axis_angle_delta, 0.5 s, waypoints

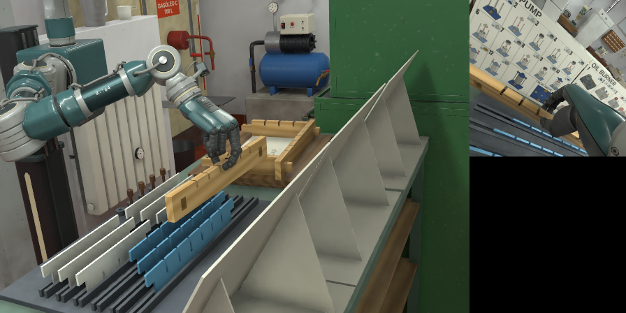R 604 -354 171, 1 0 -100, 97 -26 1, 9, tips 15 34 124, 24 58 125, 7 59 125, -10 42 56, -22 41 51. Base. Camera 939 -1341 551, -28 90 -34, 96 27 -7

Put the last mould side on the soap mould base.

position: -7.8 18.4 0.1; rotation: -0.04 -0.03 -1.00 1.1; gripper: 0.0; thumb: 0.3 2.6 -1.1; index: -0.3 -1.4 -0.5; middle: -0.2 -1.2 -0.6; ring: 0.0 0.0 0.0; little: 0.1 -0.1 0.1
base: 0.0 0.0 0.0
